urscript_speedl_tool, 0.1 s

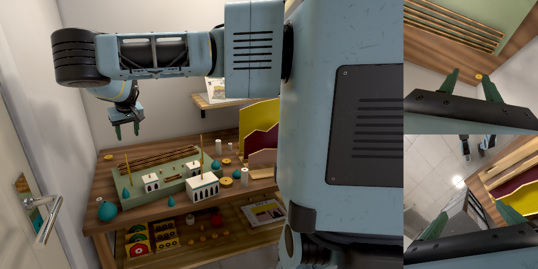R 521 234 823, 0 100 0, -99 0 14, 110. L -295 358 825, -18 94 29, -84 0 -54, 54. Base. Camera 513, -2 41 91, 100 5 0

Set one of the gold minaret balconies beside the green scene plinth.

speedl(in_tool([0.000, 0.000, 0.000, 0.00, 0.00, 0.00]), a=5) # right
rq_move(0) # right
speedl(in_tool([-0.116, 0.055, 0.167, -0.25, -0.02, -0.67]), a=5) # left
rq_move(131) # left
set_base([0.000, 0.000, 0.00])
